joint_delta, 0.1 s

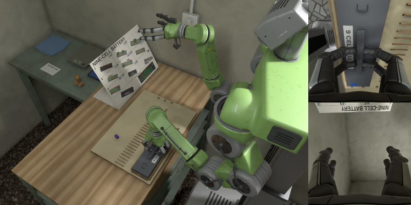R joints -4 -6 57 110 147 96 62, 611 -182 459, 98 0 -18, 0 100 0, 126, tips 18 -74 147, 18 74 147, -18 74 147, -18 -74 147. L joints -12 -35 63 86 122 146 -46, 395 134 36, 1 0 -100, 100 2 1, 10, tips 18 14 129, 18 -12 130, -18 -13 129, -18 13 130. Torso joints 729. Base. Camera 52 703 1120, 35 -57 -75, -85 -52 0

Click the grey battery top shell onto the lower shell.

R500503499496501498501500 L500514473500515480517490t500494497i500511495m500511495r500488494 B500500500
